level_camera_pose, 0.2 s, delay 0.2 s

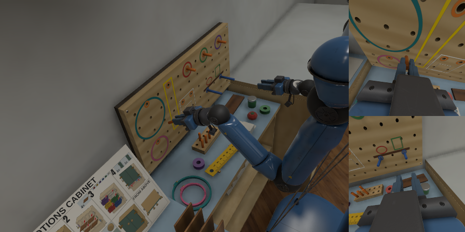R 307 787 1104, -71 23 67, 69 1 73, 25. L -109 712 829, -73 44 52, 57 -2 82, 11. Base. Camera 1016, -11 64 76, 99 17 0
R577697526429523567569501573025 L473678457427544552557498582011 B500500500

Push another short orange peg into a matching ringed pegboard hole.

L467658446419503559559498581000
